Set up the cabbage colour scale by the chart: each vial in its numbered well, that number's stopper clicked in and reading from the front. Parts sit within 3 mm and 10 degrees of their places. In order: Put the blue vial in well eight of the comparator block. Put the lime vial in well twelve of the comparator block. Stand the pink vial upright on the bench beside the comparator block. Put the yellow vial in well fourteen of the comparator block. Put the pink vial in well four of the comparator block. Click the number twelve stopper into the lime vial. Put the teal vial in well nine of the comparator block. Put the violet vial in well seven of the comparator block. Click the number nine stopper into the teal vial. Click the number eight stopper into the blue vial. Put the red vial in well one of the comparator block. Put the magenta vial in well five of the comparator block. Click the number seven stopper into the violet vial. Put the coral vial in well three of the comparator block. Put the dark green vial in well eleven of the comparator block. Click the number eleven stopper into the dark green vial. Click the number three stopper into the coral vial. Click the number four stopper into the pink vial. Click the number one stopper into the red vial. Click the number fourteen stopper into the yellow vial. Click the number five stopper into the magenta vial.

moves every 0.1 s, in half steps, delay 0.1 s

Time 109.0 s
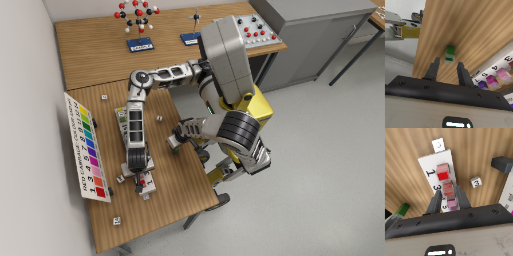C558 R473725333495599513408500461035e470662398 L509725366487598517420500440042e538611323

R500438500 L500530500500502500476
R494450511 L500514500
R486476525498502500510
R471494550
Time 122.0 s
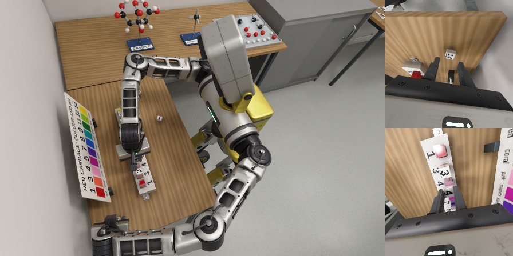C558 R469716342500600500408500461023e464658414 L457729289493589545401500485044e531668273

hold
hold
R498500502
hold
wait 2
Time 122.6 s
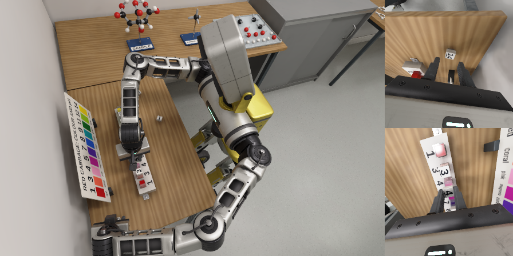C558 R469716343500600500408500461023e464658414 L457729289493589545401500485044e531667273

R500508500
R500514498
R500522498
R500526500
R500532500
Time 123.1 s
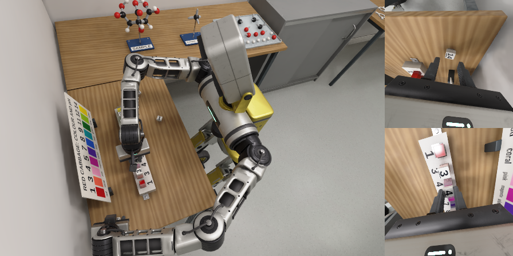C558 R469719342500600501408500461023e463660414 L457729289493589545401500485044e531667273

R500534500
R498534500
hold
R498520500
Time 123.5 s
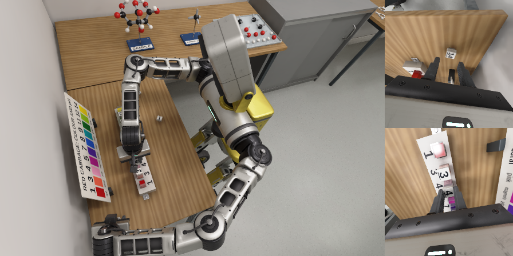C558 R469721342500600500408500461023e463660414 L457728289493589545401499485044e531667273

R500508500
R500504500500500500500
R500502500500500500513
R498500500
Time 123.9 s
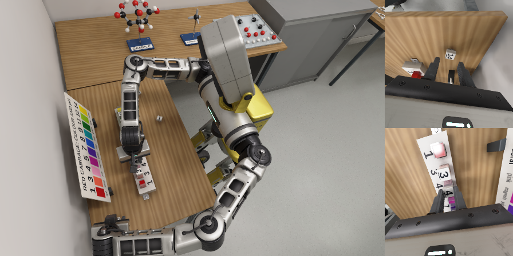C558 R469721342500600500408500461036e463660414 L457729289493589545401500485044e531668273

R498498500
R500490500
R500480500
R500466502
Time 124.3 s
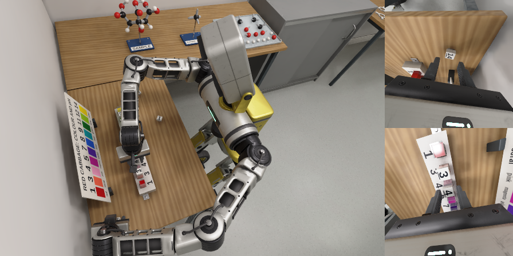C558 R469720342500600500408500461036e463659414 L457729289493589545401500485044e531667273

R504458509500502500508
R508470529502508502500
R514488550504514501500
R521500577506522501500e493482560
